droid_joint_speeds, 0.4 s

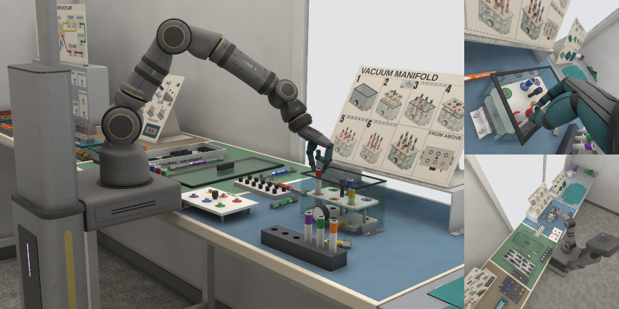R joints 34 25 -6 100 -34 27 56, 435 -350 138, -1 1 -100, 38 -93 -2, 5, tips 13 26 104, 14 49 105, 5 38 53. Torso joints 583. Base. Camera -734 -1439 553, 61 76 -23, 78 -63 0

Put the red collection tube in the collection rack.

[-0.06, 0.09, -0.07, 0.03, -0.06, -0.11, 0.11, 1.00, 0.000, 0.000, 0.000, 0.000, 0.000, 0.000, 0.000, 0.000, 0.000, 0.000, 0.000, 0.000, 0.000]
